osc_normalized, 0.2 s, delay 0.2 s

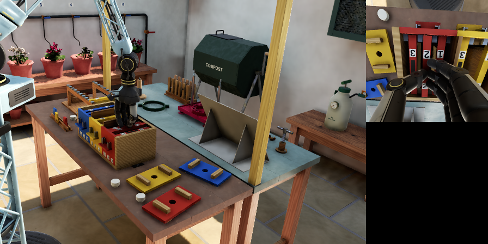R 413 -406 177, 0 0 -100, 61 80 0, 0, tips 0 -11 176, 30 8 178, 0 8 179, -30 8 179. Base. Camera -967 -970 832, 90 20 -40, 25 -97 7

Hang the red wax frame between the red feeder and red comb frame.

[-0.001, -0.001, -0.019, 0.000, 0.000, 0.000, 1.00, 0.000, 0.000, 0.000, 0.000, 0.000, 0.000, 0.000, 0.000, 0.000, 0.000, 0.000, 0.000, 0.000, 0.000, 0.000]
